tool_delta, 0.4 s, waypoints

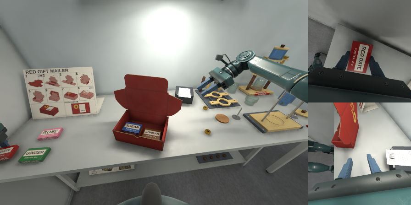R 231 281 472, -74 67 -5, -7 0 100, 44. L -632 444 244, -20 98 -5, -31 -1 95, 55. Base. Camera 472, 0 60 80, 100 0 0

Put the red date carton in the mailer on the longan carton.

R500500500 L455492430499500507497 B500500500
